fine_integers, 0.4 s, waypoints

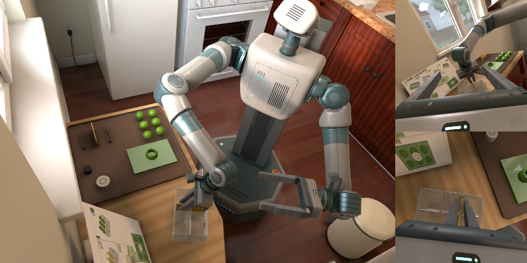R 693 -60 52, 20 -37 -91, -87 -50 1, 17. L 608 163 262, 36 -93 -7, -90 -33 -29, 128. Base. Camera 1144 147 1041, -60 -26 -75, -51 85 11
69309,-5959,5201,24813,-14332,5380,1672,60789,16268,26236,14307,-13207,16282,12800,0,0,0

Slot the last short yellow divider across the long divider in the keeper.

69303,-6053,8379,24899,-14404,5326,1672,60788,16266,26239,14316,-13225,16277,12800,-5,-2,-1
